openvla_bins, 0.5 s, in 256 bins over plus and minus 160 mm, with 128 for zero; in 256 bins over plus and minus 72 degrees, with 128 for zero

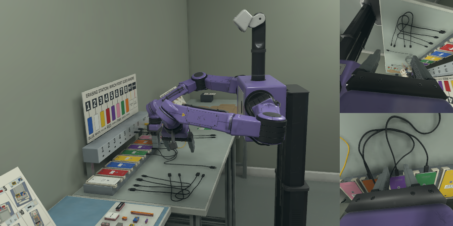R -74 174 1885, 4 97 24, -25 25 -94, 40. L 42 134 1319, 21 65 73, -95 -3 30, 84. Base. Camera 691, -5 -97 -24

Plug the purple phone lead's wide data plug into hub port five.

187 127 90 125 63 114 108 128 128 128 128 128 128 228 128 128 128
